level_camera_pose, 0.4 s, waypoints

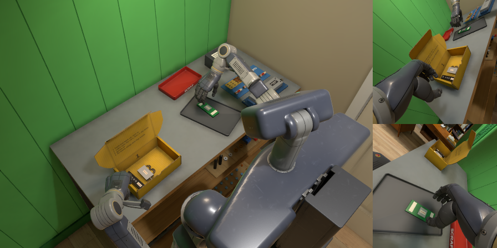R 97 1056 1029, -3 100 3, -73 0 -69, 55, tips 15 12 124, 21 82 125, 4 82 125, -13 82 121, -27 85 110. L -213 973 509, 0 96 26, 3 26 -96, 30, tips 15 -24 124, 21 -70 126, 4 -69 125, -13 -71 122, -28 -72 109. Base. Camera 1147, -1 77 64, 100 1 0
R524764507497600503427500431055t500500500i500500500m500500500r500500500l500500500 L447743377500596526503526404030t500500500i500500500m500500500r500500500l500500500 B500500500

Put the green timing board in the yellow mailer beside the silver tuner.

R525765509497600502427499432056m500499500 L448743379499597526503526403030
